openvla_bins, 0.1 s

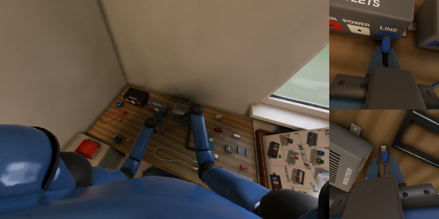R 172 97 825, -3 43 90, 31 86 -40, 22. L -31 54 894, 26 -15 95, 93 30 -21, 14. Base. Camera 789, 0 -59 -81

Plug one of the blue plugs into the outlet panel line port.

128 128 128 128 128 128 59 128 127 129 128 128 128 1 128 128 128
